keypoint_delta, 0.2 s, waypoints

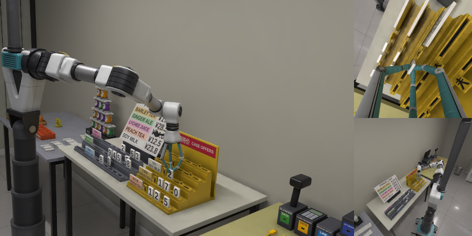R 10 647 1593, 3 100 2, 76 -4 64, 3, tips 0 -13 199, 4 3 199, -5 3 197. Base. Camera 774, 1 24 97, 100 -6 0

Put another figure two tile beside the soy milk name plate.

R499501500503499504496499498t500502499i498498499m502498499 B500500500
